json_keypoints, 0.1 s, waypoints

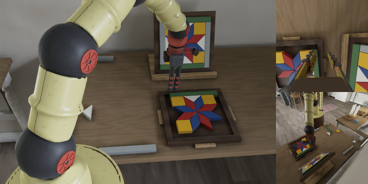R 550 -401 75, 0 0 -100, 100 -2 0, 45. Base. Camera -317 -177 870, 72 -6 -70, -8 -100 0
{"arm": {"points": [550.0, -400.4, 194.8, 517.7, -400.4, 74.7, 582.7, -401.4, 74.9]}, "base": [0.0, 0.0, 0.000]}

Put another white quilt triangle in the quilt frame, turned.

{"arm": {"points": [601.0, -265.3, 194.8, 564.9, -264.2, 74.7, 637.8, -264.9, 74.9]}, "base": [0.0, -0.1, 0.000]}
